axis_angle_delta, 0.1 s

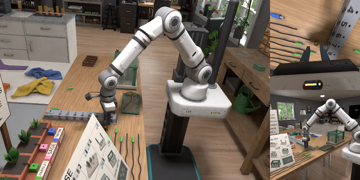R 324 -491 66, 0 -1 -100, -94 -34 0, 32. Base. Camera 1162 -420 733, -86 5 -50, 2 100 8

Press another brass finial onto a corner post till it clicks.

position: 0.0 0.0 0.0; rotation: -0.47 -0.88 -0.11 0.1
